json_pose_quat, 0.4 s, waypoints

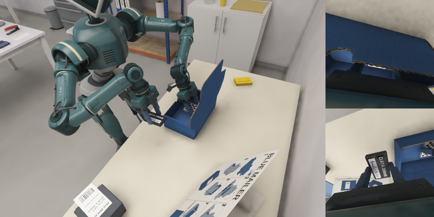R 481 -206 145, 34 -1 -94, 0 100 -1, 51. L 548 35 23, 43 1 -90, -1 100 0, 67. Base. Camera 849 -643 762, -42 57 -71, 84 54 -6
{"right": {"position": [0.481, -0.206, 0.145], "rotation": [0.173, -0.003, 0.985, -0.006], "gripper": 0.051}, "left": {"position": [0.548, 0.035, 0.023], "rotation": [0.219, -0.004, 0.976, 0.002], "gripper": 0.067}, "base": [0.000, 0.000, 0.000]}

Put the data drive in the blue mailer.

{"right": {"position": [0.481, -0.206, 0.146], "gripper": 0.042}, "left": {"position": [0.547, 0.036, 0.034], "gripper": 0.072}}
